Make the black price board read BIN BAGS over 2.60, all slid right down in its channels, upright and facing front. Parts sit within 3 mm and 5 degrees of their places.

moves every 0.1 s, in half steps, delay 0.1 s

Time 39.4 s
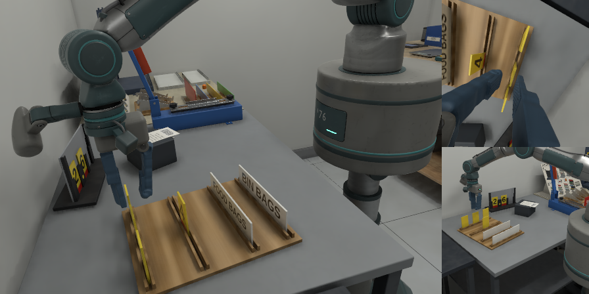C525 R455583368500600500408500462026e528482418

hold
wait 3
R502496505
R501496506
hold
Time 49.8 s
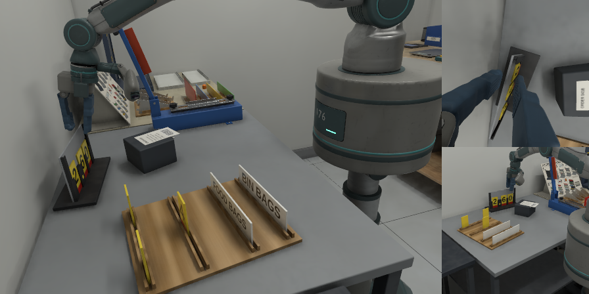C525 R404577452477597496596523516026e510485464

R579486460490552493500
R591502453488564492500
R599510451487568491500
R599510451487568491500
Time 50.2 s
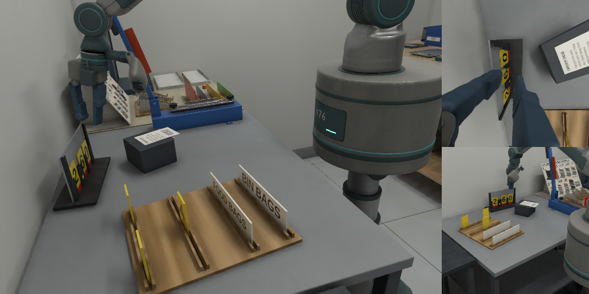C525 R418572445479598497596520480026e517467460

R599510451487570491500
R599510451489570490500
R599510451490570492500
R597510452490570492500
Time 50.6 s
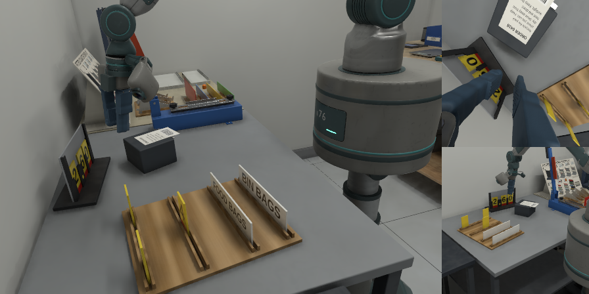C525 R438575435484599497575511435026e525455454

R597510452490570492500
R596510450491570491500
R598510449492570493500
R599510451492570493500
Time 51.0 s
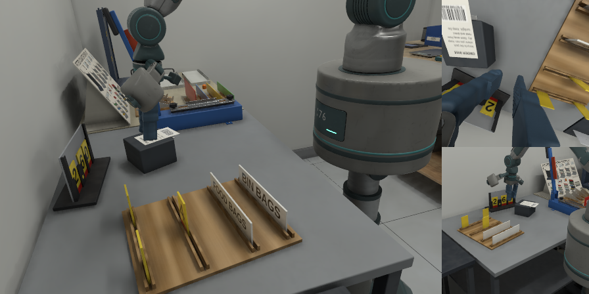C525 R457577425488599498534502406026e532448448

R598510454494570492500
R595510453494570492500
R595512453495570494500
R597512452495570494500
